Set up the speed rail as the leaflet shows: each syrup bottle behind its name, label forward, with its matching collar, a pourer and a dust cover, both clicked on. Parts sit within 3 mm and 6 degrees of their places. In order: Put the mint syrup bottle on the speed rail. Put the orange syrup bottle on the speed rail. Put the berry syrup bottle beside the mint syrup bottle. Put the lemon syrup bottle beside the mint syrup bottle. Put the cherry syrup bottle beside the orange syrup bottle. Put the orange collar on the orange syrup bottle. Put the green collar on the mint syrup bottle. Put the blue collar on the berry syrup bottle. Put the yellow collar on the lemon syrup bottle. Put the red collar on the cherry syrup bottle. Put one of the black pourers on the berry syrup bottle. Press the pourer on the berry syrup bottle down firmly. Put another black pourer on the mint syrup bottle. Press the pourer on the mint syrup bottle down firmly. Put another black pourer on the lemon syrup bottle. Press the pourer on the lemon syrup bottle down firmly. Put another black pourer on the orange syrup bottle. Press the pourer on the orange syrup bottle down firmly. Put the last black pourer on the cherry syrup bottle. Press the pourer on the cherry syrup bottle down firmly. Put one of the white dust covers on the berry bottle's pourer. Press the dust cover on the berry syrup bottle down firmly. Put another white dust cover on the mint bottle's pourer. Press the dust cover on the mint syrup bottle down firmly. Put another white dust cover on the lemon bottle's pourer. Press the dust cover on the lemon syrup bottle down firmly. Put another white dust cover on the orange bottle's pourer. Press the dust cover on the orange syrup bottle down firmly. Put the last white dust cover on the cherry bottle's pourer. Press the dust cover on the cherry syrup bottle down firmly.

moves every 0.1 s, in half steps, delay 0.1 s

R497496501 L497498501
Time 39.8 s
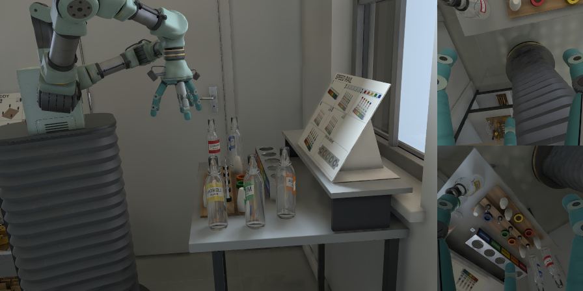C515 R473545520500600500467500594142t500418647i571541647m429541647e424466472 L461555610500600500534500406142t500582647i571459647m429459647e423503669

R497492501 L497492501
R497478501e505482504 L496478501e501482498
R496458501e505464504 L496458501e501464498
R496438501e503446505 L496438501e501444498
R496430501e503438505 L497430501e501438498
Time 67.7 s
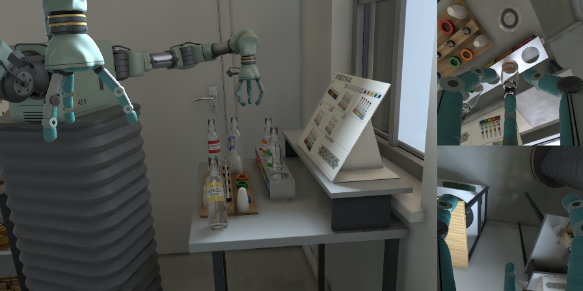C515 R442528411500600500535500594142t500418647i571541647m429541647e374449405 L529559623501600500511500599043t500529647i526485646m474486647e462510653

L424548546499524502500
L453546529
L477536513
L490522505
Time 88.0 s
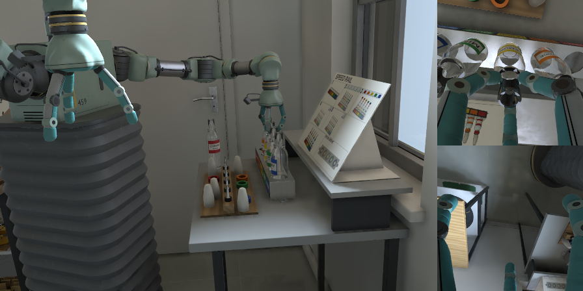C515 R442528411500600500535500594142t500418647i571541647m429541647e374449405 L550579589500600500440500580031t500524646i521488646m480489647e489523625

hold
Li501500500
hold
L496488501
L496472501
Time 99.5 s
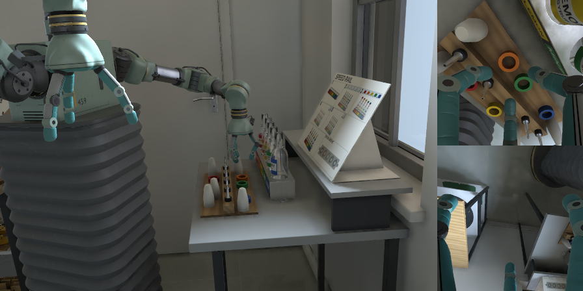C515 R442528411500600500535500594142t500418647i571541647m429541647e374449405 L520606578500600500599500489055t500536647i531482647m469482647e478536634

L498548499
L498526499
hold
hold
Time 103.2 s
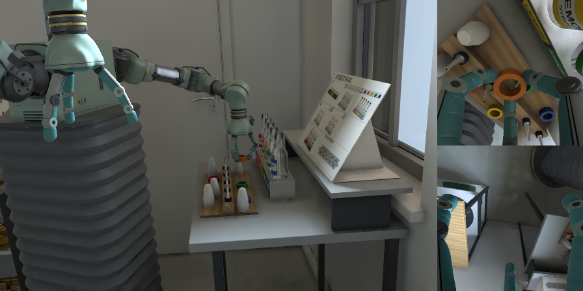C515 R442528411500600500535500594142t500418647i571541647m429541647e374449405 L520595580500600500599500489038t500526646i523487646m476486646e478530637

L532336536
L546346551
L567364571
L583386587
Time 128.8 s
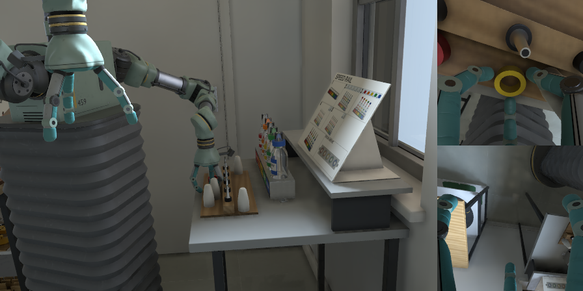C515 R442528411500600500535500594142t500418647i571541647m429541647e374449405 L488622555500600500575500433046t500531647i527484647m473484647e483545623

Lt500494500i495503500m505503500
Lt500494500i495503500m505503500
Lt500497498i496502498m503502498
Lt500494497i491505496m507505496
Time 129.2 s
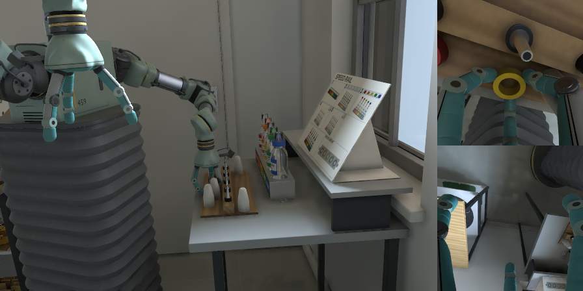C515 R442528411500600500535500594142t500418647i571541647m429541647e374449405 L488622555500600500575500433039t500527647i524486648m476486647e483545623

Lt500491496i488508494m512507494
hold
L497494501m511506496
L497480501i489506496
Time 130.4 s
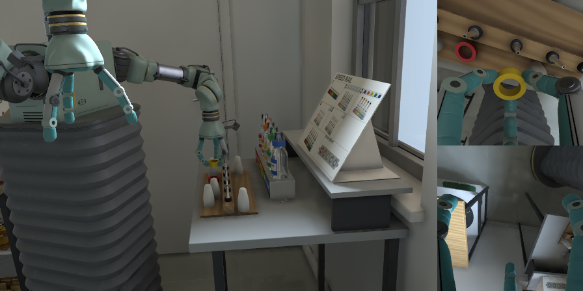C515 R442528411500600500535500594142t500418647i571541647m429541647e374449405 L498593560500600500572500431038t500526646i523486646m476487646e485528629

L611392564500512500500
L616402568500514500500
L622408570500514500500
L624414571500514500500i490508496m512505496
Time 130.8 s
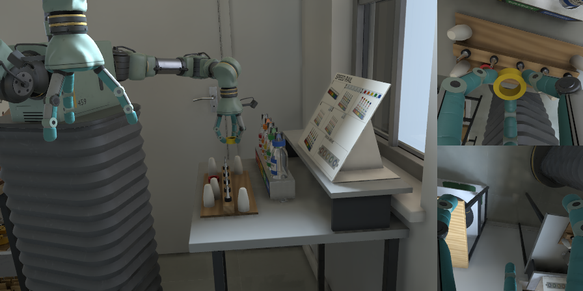C515 R442528411500600500535500594142t500418647i571541647m429541647e374449405 L516577570500600500567500426038t500526646i523486646m476487646e484517633

L626416571500514500500
L625422569501514498500
L619428567501512498500
L604442560501510498500i488506495m510506496
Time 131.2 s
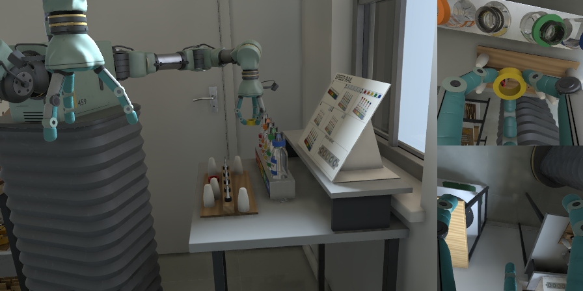C515 R442528411500600500535500594142t500418647i571541647m429541647e374449405 L536565581499600499562500422038t500526647i524487647m477486646e486510631

L588456552501508498500
L561480537
L539500523
L519508513
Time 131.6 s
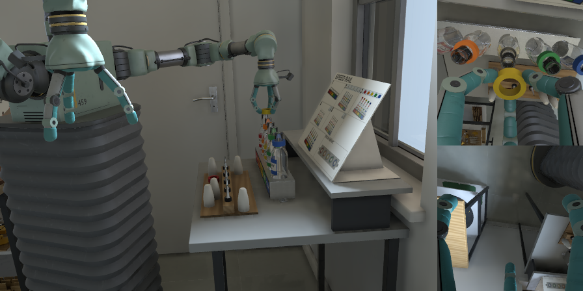C515 R442528411500600500535500594142t500418647i571541647m429541647e374449405 L548561588500600499559500419038t500526647i524487646m477487646e489507627

hold
hold
hold
hold
L497512497
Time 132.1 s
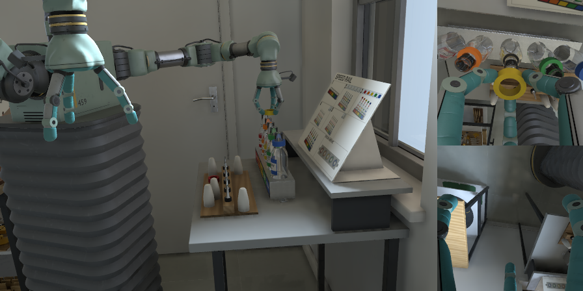C515 R442528411500600500535500594142t500418647i571541647m429541647e374449405 L549562589500600500559500419038t500526647i524487646m477487646e489507627

L497526495
L497540495
L497542497
L496540499
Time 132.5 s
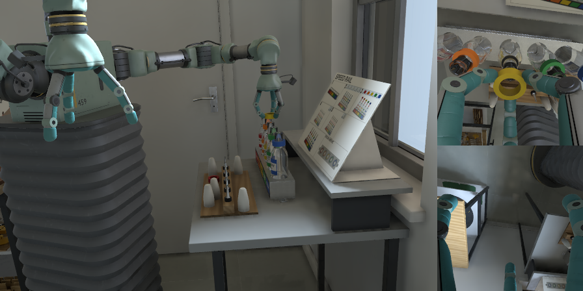C515 R442528411500600500535500594142t500418647i571541647m429541647e374449405 L549567588500600500559500419038t500526647i524487646m477487646e490510626

L496538499
L496546499
L498554499
L497556501
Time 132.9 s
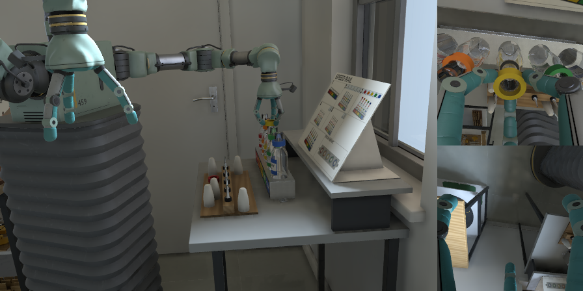C515 R442528411500600500535500594142t500418647i571541647m429541647e374449405 L549574588500600500559500419038t500526647i524487646m477487646e489514626

L499546502
L497530501
hold
hold
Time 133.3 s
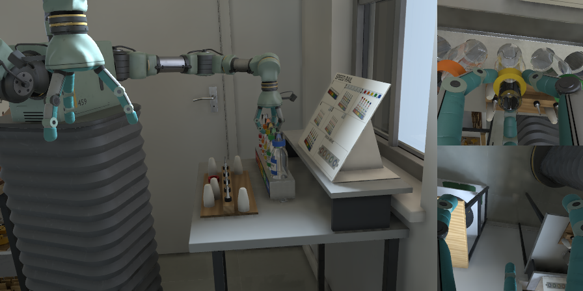C515 R442528411500600500535500594142t500418647i571541647m429541647e374449405 L549580588500600500559499419038t500526646i523486646m477486646e489517626

hold
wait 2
Lt500495498i494504498m505503498
Lt500501500i500500501m501500500
Lt500502500i501499500m499499500
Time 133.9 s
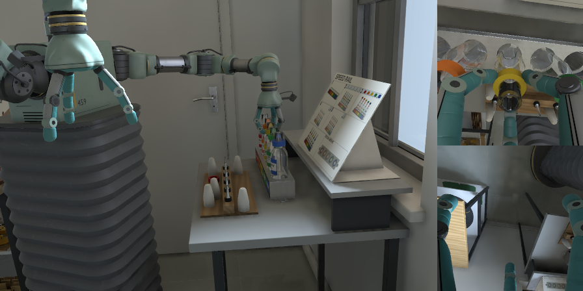C515 R442528411500600500535500594142t500418647i571541647m429541647e374449405 L549580588500600499559499419038t500526646i524486646m476486646e489517626

Lt500503500i502499500m498499500
Lt500504500i503498499m497498500
Lt500507500i506497500m494497500
Lt500506500
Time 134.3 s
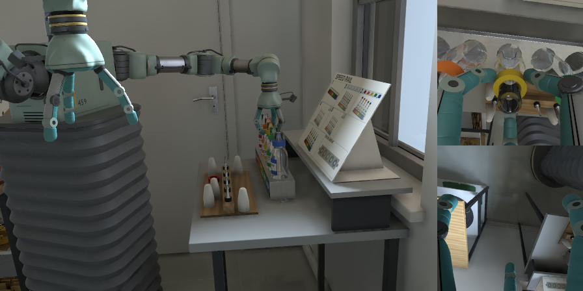C515 R442528411500600500535500594142t500418647i571541647m429541647e374449405 L549581588500600500559500419045t500531646i527484646m474485646e489517626

Lt500504500
L498496499i502499500m498499500
hold
L498488499
L498474499
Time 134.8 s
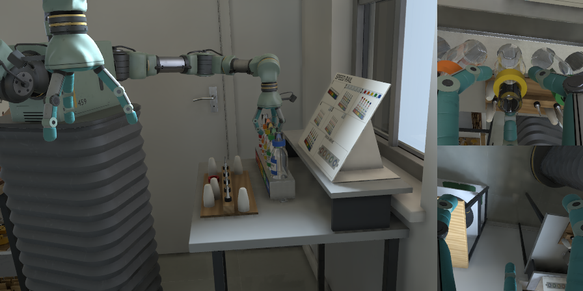C515 R442528411500600500535500594142t500418647i571541647m429541647e374449405 L549581588500600500559500419056t500536646i531482647m469482646e489517626

L492450499
L482428498
L457422496500502500500i499500500m501500500
L427436493500504500500
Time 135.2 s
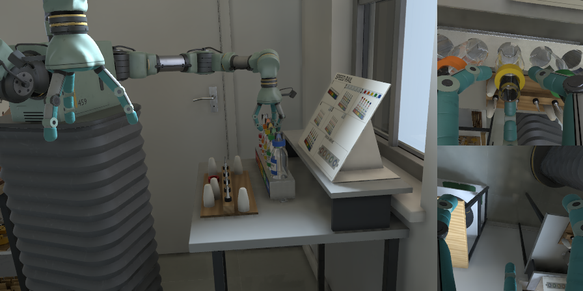C515 R442528411500600500535500594142t500418647i571541647m429541647e374449405 L548574588500600500559499419056t500536646i531482647m469482646e488513628

L394466490500506500500
L370498486500508500500
L356528484499508502500
L351550484499510502500
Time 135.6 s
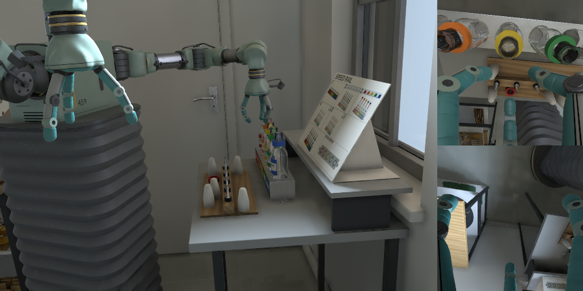C515 R442528411500600500535500594142t500418647i571541647m429541647e374449405 L533569586501600500557499417055t500536646i531482647m469482646e481512637

L354566483499510502500
L358578484499510502500
L368590484499510502500
L378604487499510502500
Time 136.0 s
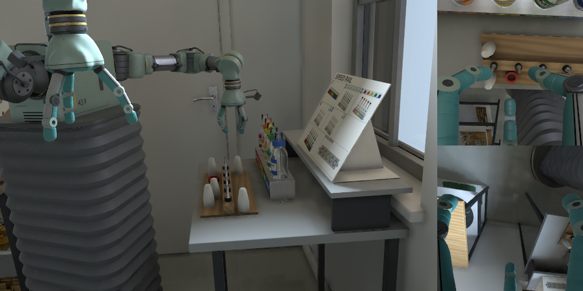C515 R442528411500600500535500594142t500418647i571541647m429541647e374449405 L511579584501600500552500415055t500536646i531482647m469482646e473516645

L399616487499510502500
L421624491
L446620492500506500500
L465610497
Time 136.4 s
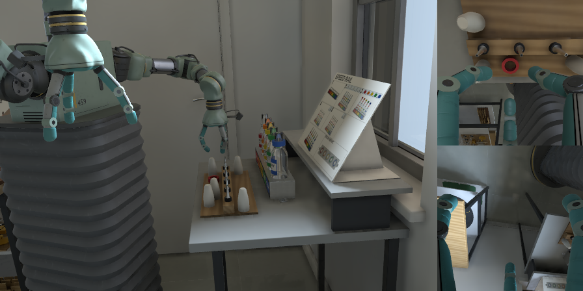C515 R442528411500600500535500594142t500418647i571541647m429541647e374449405 L495598582500600500548500412055t500536646i531482647m469482646e471523645

L482590498
L489570501
L496546501
L496526501
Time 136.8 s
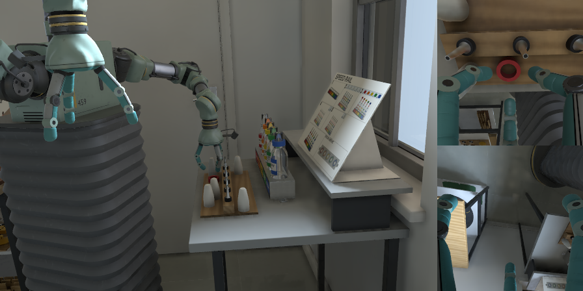C515 R442528411500600500535500594142t500418647i571541647m429541647e374449405 L492612582500600500547500412055t500536646i531482647m469482646e471528644

hold
hold
hold
hold
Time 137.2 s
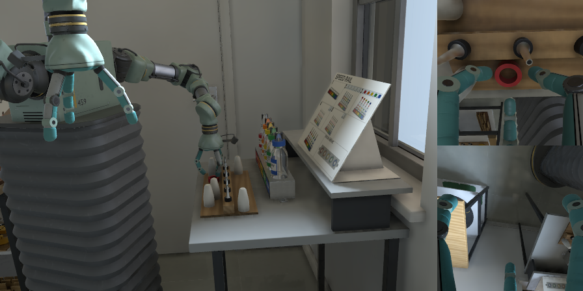C515 R442528411500600500535500594142t500418647i571541647m429541647e374449405 L492615582500600500547500412055t500536646i531482647m469482646e472529643

L497512503
L496528505
L496540507
L496540505
L499528504
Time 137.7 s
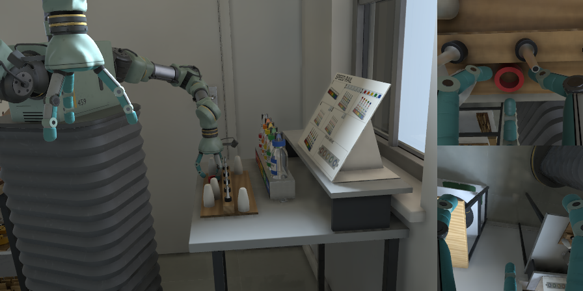C515 R442528411500600500535500594142t500418647i571541647m429541647e374449405 L492620582500600500547500412055t500536646i531482647m469482646e471531643

hold
hold
Lt500496500i498503500m503502500
Lt500495500i497504500m504502500
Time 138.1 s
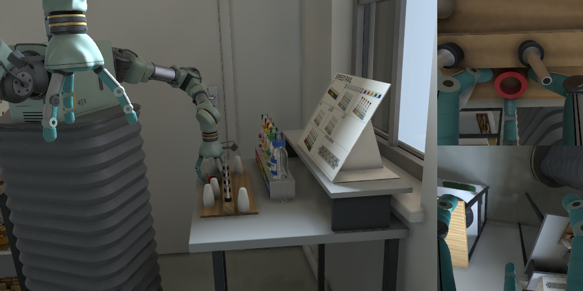C515 R442528411500600500535500594142t500418647i571541647m429541647e374449405 L492622583500600500547500412053t500535646i529482646m470482646e472532642

Lt500495500i497504500m504502500
L498498499t500495500i497503500m504502500
Lt500495500i496503500m504502500
Lt500495500m504502500
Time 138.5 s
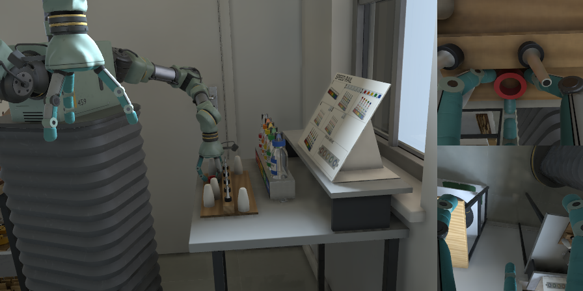C515 R442528411500600500535500594142t500418647i571541647m429541647e374449405 L492622582500600500547500412042t500529647i525485647m475485646e472532642

Lt500499500i500501500m500501500
Lt500497498i496503498m504503498
Lt500494497i491505496m508505496
Lt500491497i489507496m511506496
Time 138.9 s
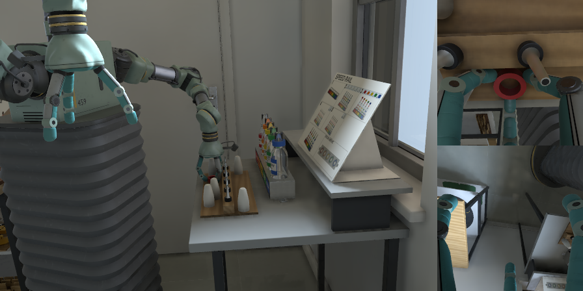C515 R442528411500600500535500594142t500418647i571541647m429541647e374449405 L492622582500600500547500412039t500528646i524486646m476486646e472532642

L498496499
L498482499
L500464500i490506496
L503434503
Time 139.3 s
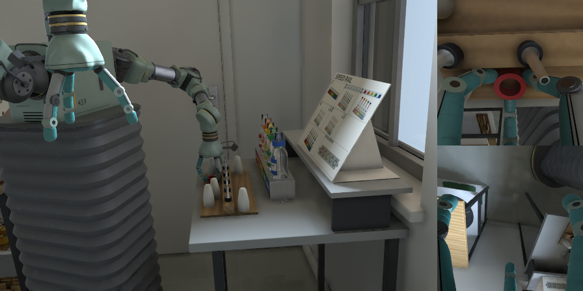C515 R442528411500600500535500594142t500418647i571541647m429541647e374449405 L492620582500600500547500412038t500527646i523486646m476486646e471531643

L508410509
L518386521
L534372532
L553370549
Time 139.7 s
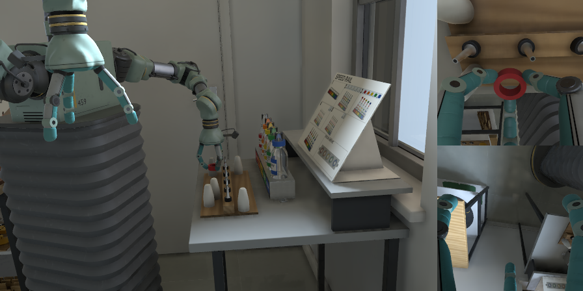C515 R442528411500600500535500594142t500418647i571541647m429541647e374449405 L495605585500600500547500412038t500527646i523486646m476486646e469524647

L568376561
L582388571
L590398578
L597408583
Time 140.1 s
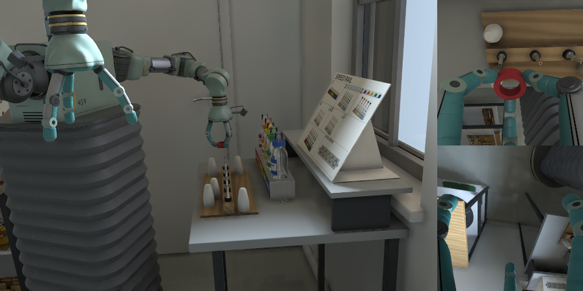C515 R442528411500600500535500594142t500418647i571541647m429541647e374449405 L507587595500600500547500412038t500527646i523486646m476486646e465516651

L599414588
L603418589e515478492
L605422590e527478484
L607426590
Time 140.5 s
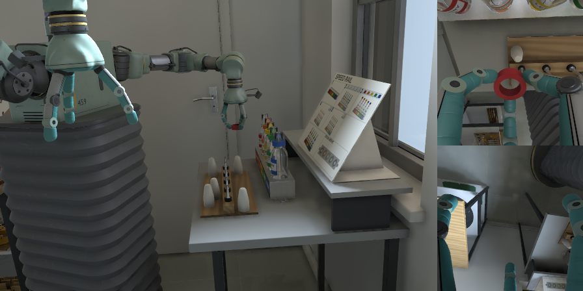C515 R442528411500600500535500594142t500418647i571541647m429541647e374449405 L523574609500600500547500412038t500527646i523486646m476486646e466513650

L605430590
L601434588
L594440584
L583452574
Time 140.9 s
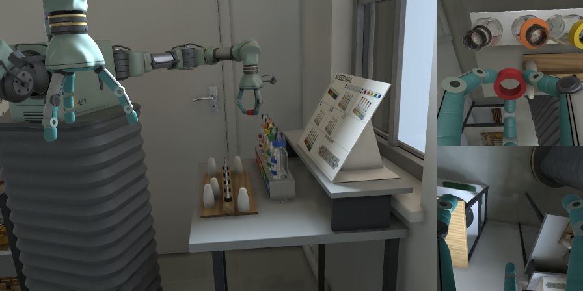C515 R442528411500600500535500594142t500418647i571541647m429541647e374449405 L539564622499600500547500412038t500527646i523486646m476486646e473510645

L570464563
L549484544
L528502528
L513508513
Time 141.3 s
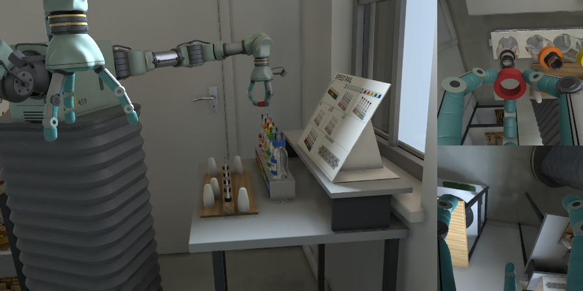C515 R442528411500600500535500594142t500418647i571541647m429541647e374449405 L549561631500600500547500412038t500527646i523486646m476486646e479508639

L504508506
hold
hold
L496496499
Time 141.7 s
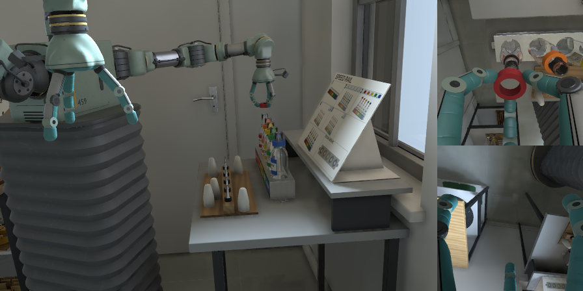C515 R442528411500600500535500594142t500418647i571541647m429541647e374449405 L550562632500600500547500412038t500527646i523486646m476486646e480508638

hold
L496504499
L495516496
L493530496
L494538494
L495538496
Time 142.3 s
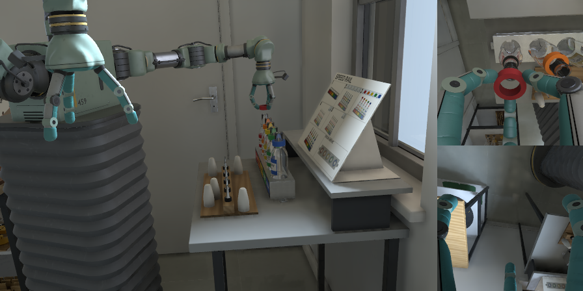C515 R442528411500600500535500594142t500418647i571541647m429541647e374449405 L550566631500600500547500412038t500527646i523486646m476486646e479510639

L497536497
L497540497
L497550497
L498554499
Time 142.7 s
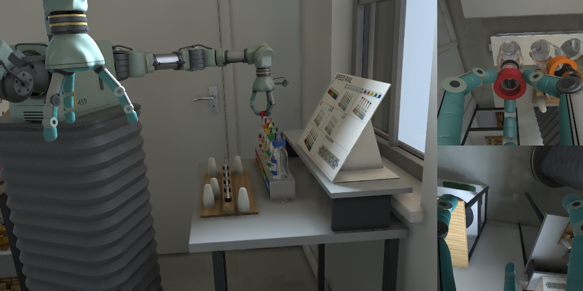C515 R442528411500600500535500594142t500418647i571541647m429541647e374449405 L550573631500600500547500412038t500527646i523486646m476486646e479513639

L498550499
L497538501
hold
hold
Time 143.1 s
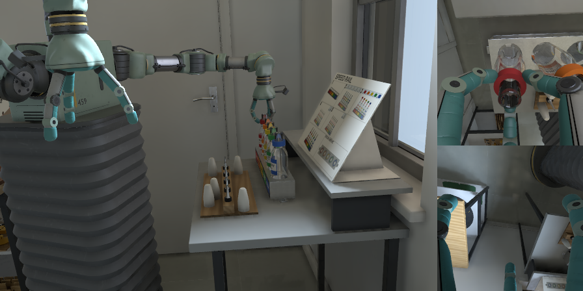C515 R442528411500600500535500594142t500418647i571541647m429541647e374449405 L550580631500600500547500412038t500527646i523486646m476486646e479516638

hold
hold
hold
Lt500494498i493505497m508504497
Lt500498499i497502499m503501499
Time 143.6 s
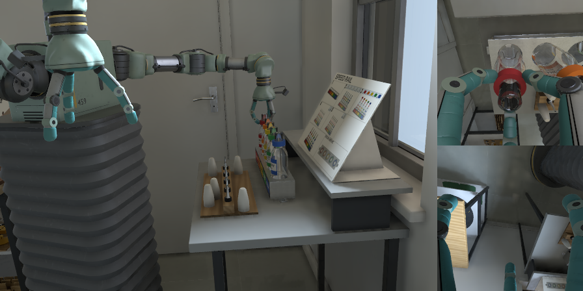C515 R442528411500600500535500594142t500418647i571541647m429541647e374449405 L550580631500600500547500412038t500527646i523486646m476486646e479516638

Lt500501500i501500500m499500500
Lt500502500i502499500m498499500
Lt500503500i503499500m497499500
Lt500504500i503498500m496498500
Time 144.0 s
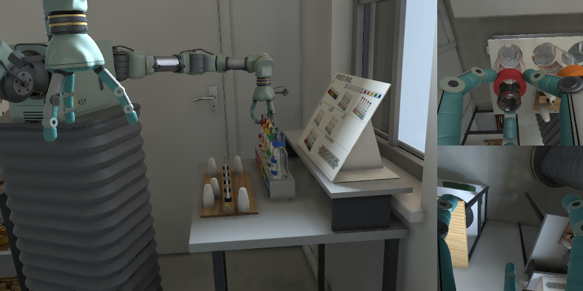C515 R442528411500600500535500594142t500418647i571541647m429541647e374449405 L550580631500600500547500412043t500529646i526485646m474485646e479516638

Lt500506500i505497500m495498500
L496496499t500505500m496498500
Lt500504500i503498500
hold
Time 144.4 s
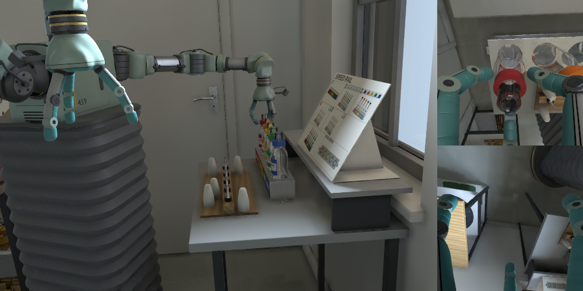C515 R442528411500600500535500594142t500418647i571541647m429541647e374449405 L550580631500600500547500412055t500536646i530482646m469482646e479516639

L496494499
L498480499i501500500
L497460497
L493430489
L487406477t500497500i497502500m503501500
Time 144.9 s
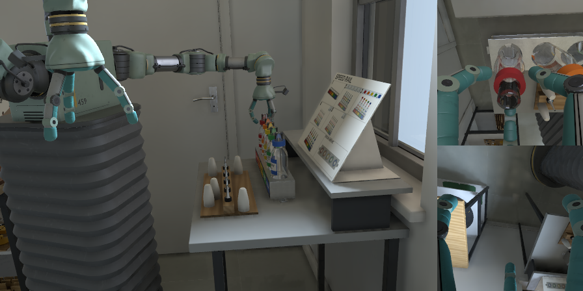C515 R442528411500600500535500594142t500418647i571541647m429541647e374449405 L550578631500600500547500412056t500536646i531482646m469482646e479514639

L472402451500496500500t500489500i491505500m509505500
L459412421500494500500t500497499i496502499m504502499
L442444390500488500500t500499500i499501500m501501500
L433476370500486500500t500496501i496502501m503502501
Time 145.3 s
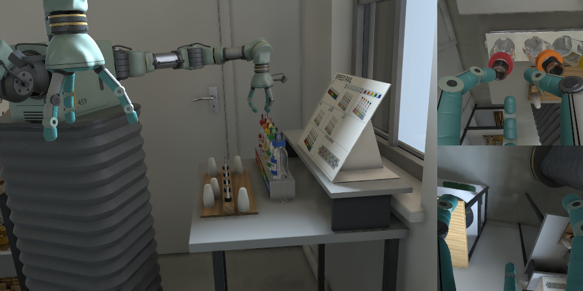C515 R442528411500600500535500594142t500418647i571541647m429541647e374449405 L546564623500600500548500413044t500530646i526485646m474485646e477509641

L426508360499482502500t500497501i497502501m503502501
L426528355499482502500t500496500i496502500m504502500
L426542355497480501500t500497499i496502499m504502499
L425550357498480499500t500493498i492505497m508504497
